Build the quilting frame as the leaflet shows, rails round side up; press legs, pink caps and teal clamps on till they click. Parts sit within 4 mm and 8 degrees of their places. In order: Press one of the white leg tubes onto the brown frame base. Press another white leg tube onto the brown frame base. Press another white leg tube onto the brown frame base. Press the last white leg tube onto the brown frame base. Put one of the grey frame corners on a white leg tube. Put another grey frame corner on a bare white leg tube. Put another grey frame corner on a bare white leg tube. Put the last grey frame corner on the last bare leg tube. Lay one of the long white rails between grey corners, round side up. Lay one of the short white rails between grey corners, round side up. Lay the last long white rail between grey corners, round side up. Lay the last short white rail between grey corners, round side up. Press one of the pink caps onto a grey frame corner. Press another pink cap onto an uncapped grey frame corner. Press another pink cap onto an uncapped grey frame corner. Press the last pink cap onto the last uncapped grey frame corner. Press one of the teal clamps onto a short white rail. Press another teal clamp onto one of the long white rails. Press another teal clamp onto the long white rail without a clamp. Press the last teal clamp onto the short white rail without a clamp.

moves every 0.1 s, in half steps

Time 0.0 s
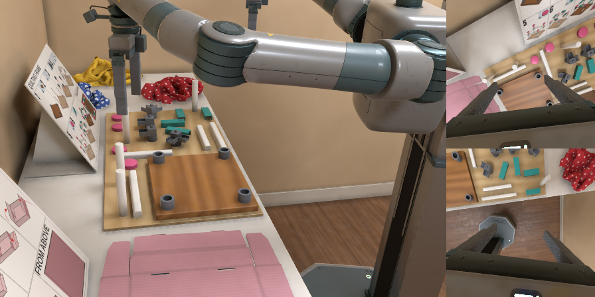C526 R527588613500600500507500600128e570534685 L446601510500600500507500600128e503551449

R502498498 L502498498
B502497505
B506488519
B513477538
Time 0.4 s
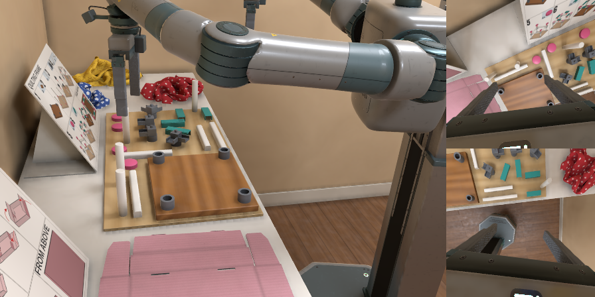C526 R523587612500600500504500600128e566534686 L446600506500600500504500600128e503551448

B519468553
B523462562
B523461564
B521464559
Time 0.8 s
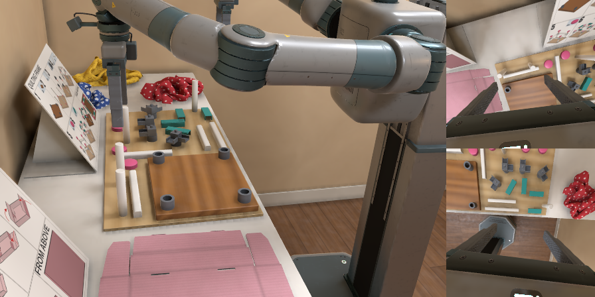C526 R501588609501600500486500599128e532534688 L443601492500600500486500599128e511551444

B517472548
B511482531
B504493513
hold
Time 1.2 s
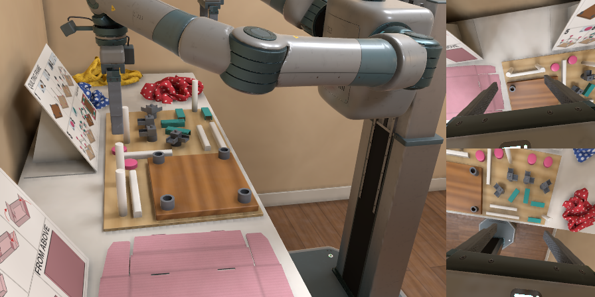C526 R492588606501600500479500598128e513534687 L444601484500600500479500598128e516551441

hold
hold
hold
hold
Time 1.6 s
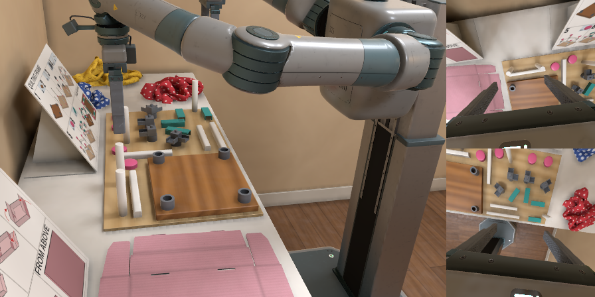C526 R493588606500600500479500598128e514534687 L444601484500600500479500598128e516551441

hold
hold
L506518485500500500460
L507542471500502500460
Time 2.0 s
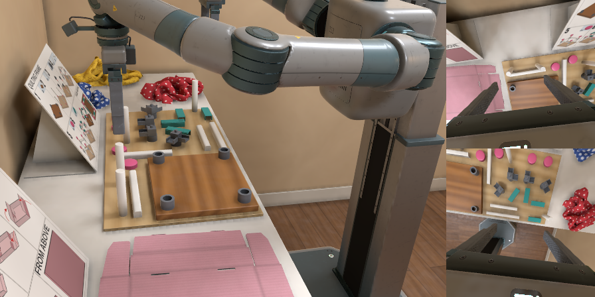C526 R493588606500600500479500598128e514534687 L444602483500600500479500598110e516551441

L510572451500502500460
L511588441500504500460
L512588443502502502460
L511576453502502502475
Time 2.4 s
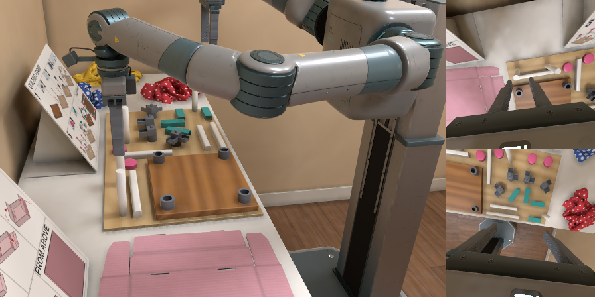C526 R493588606500600500479500598128e514534687 L446616474500600500480500598033e519559434

L509556471
L506536483500502500500
L503518494
hold
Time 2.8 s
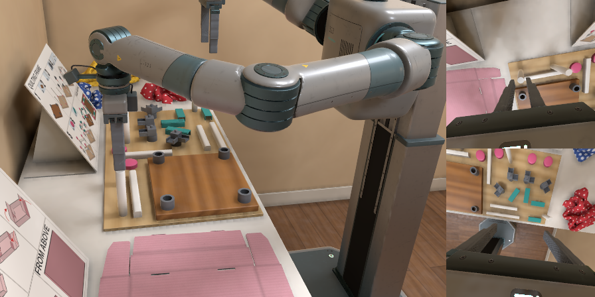C526 R493588606500600500479500598128e514534687 L446623471500600500481500598031e521564431

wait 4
L504498498
hold
L506498499
hold
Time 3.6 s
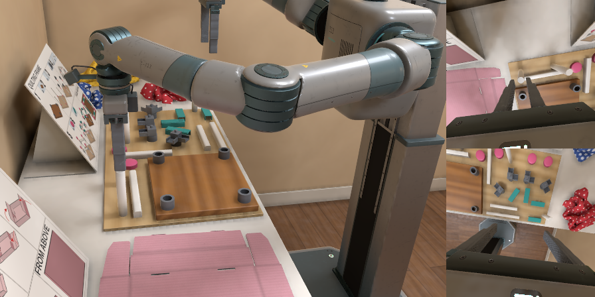C526 R493588606500600500479500598128e514534687 L446623471500600500481500598031e521564431

hold
hold
L500512500
L498528500e495512508
L498544500e495520508
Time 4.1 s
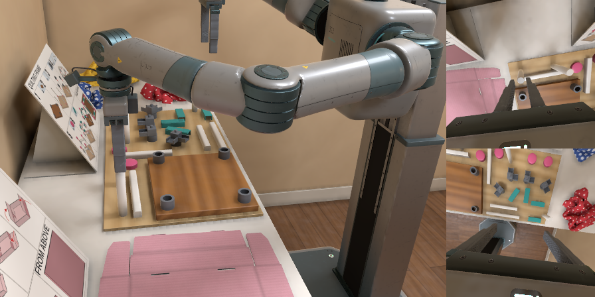C526 R493588606500600500479500598128e514534687 L446625472500600500481500598031e521565431

L498548500e495522508
L500544500e497524506
L502536500e497522506
L502524500e498512504
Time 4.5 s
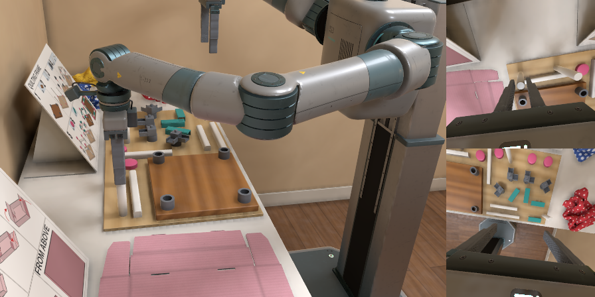C526 R493588606500600500479500598128e514534687 L446632472500600500481500598031e521568431

L502514500e498508504
L502506498
hold
hold
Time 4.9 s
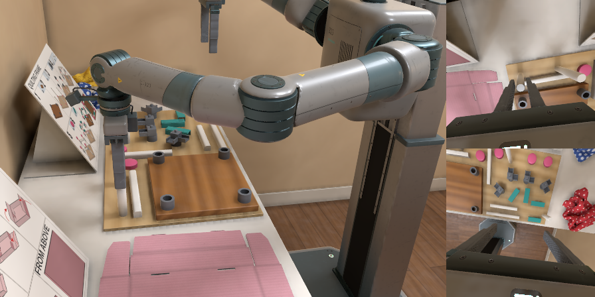C526 R493588606500600500479500598128e514534687 L446635472500600500481500598031e521569431

L504500498500498500469
hold
hold
L502498500
hold
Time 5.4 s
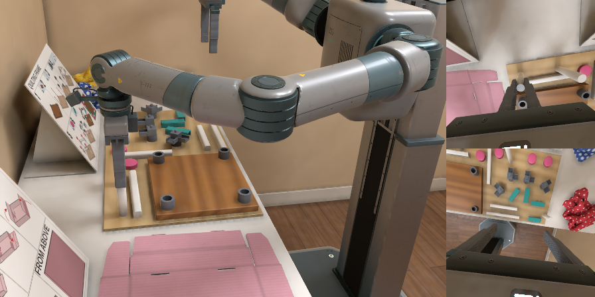C526 R493588606500600500479500598128e514534687 L446635472500600500481500598020e521569431

hold
L504474500
L510450501
L538422504
L570416506
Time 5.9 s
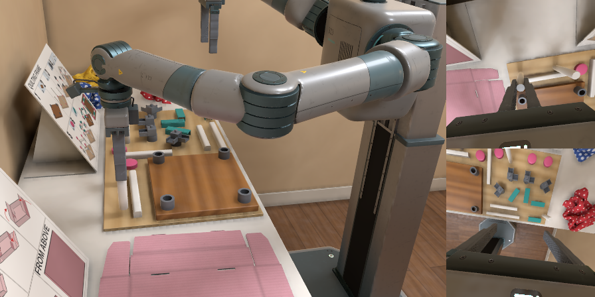C526 R492588606500600500479500598128e514534687 L447629472500600500481500598020e522566430

L598430509
L612458510
L606486510e544496451
L589500510
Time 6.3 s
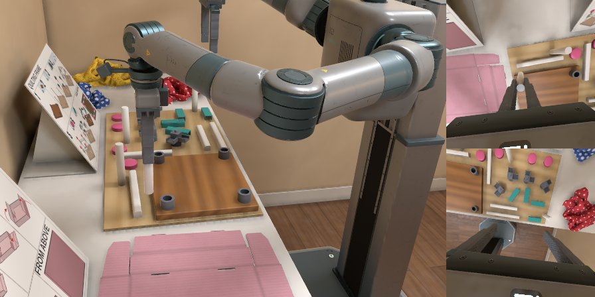C526 R493588606500600500479500598128e514534687 L462620474499600500481500598020e530563420

L562510507
L538512504
L520510502
hold
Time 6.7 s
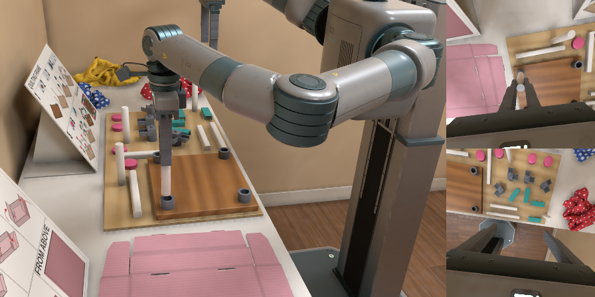C526 R493588606500600500479500598128e514534687 L472621475500600500481500598020e534564417

hold
hold
hold
L502500500
L502506500
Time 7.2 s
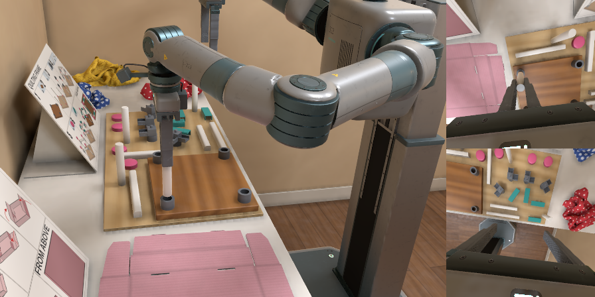C526 R493588606500600500479500598128e514534687 L472622475500600500481500598020e534564417

L502510500
L502512498
L502512498
L502512498
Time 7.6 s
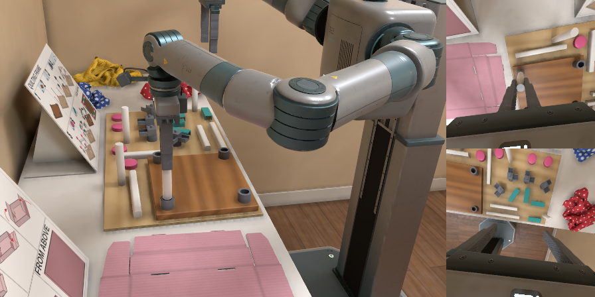C526 R493588606500600500479500598128e514534687 L472624475500600500481500598020e534565417

L502512500
L502512500
L502514500
L502514498
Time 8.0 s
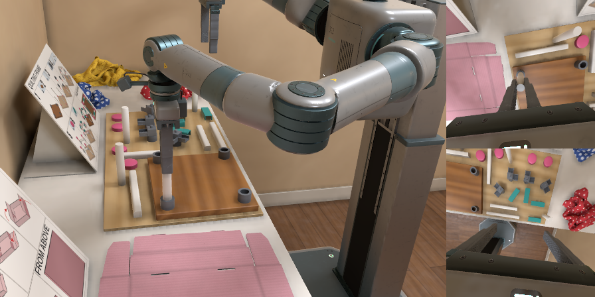C526 R493588606500600500479500598128e514534687 L472627475500600500481500598020e534567417

L502514498
L504512498
L504512500
L502512500
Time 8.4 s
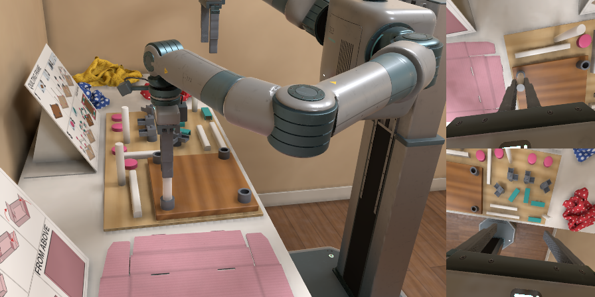C526 R493588606500600500479500598128e514534687 L472629475500600500481500598020e534568416

L502514500
L502514500
L502516500
L502520498
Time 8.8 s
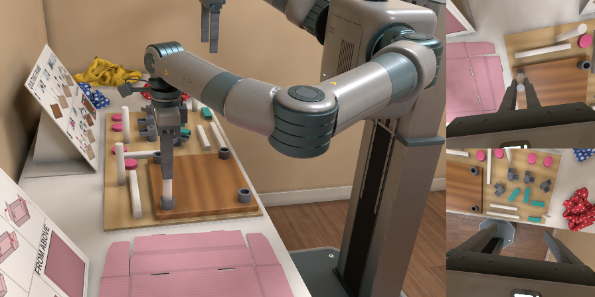C526 R493588606500600500479500598128e514534687 L472630475500600500481500598020e534569417

L502522498
L500498498
L502498498
hold
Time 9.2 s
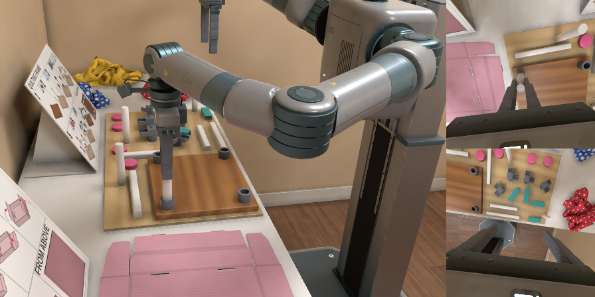C526 R493588606500600500479500598128e514534687 L472630475500600500481500598020e534569417

hold
hold
hold
L502498500500500500512
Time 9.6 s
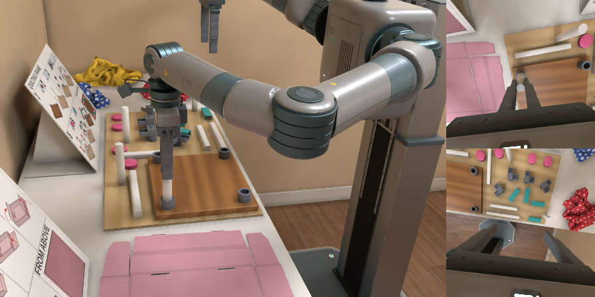C526 R493588606500600500479500598128e514534687 L472630475500600500481500598020e534569417

hold
hold
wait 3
L502474498
L502446500
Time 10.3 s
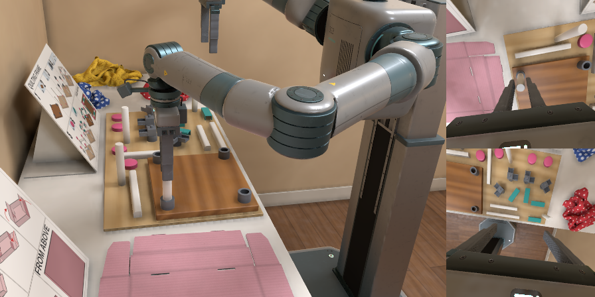C526 R493588606500600500479500598128e514534687 L472630475500600500481500598032e534569417

L493408507
L481392522
L450418549
L423464576e426474586
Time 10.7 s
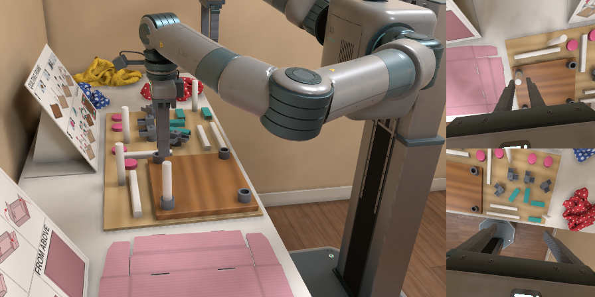C526 R493588606500600500479500598128e514534687 L469614478500600500481500598032e530561420

L401504596500502500500
L394522601
L401530596
L410530589
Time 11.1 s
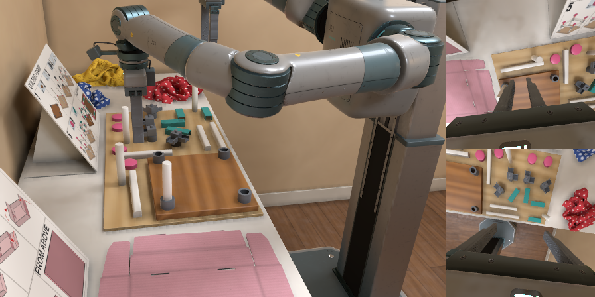C526 R492588606500600500479500598128e514533687 L452616494501600500481500598032e516560440

L423528574
L439528558
L462526536
L478524518
